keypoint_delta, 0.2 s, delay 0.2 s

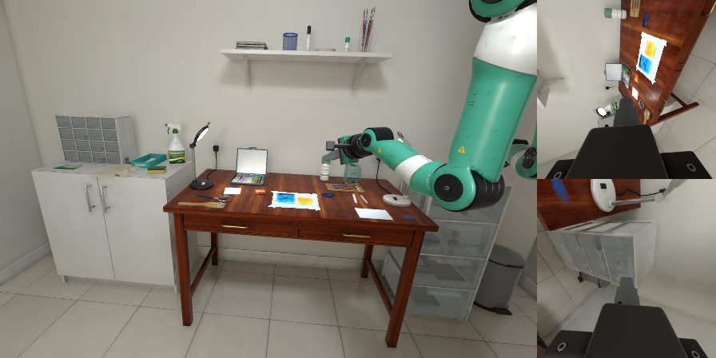R 820 251 953, 36 50 79, 23 -87 44, 0. L 211 199 869, -28 41 87, 13 91 -39, 0. Base. Camera 517, 1 31 95, 100 -4 0

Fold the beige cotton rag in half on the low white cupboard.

R500500500498504499500496503 L500500500500504498499496502 B557589468
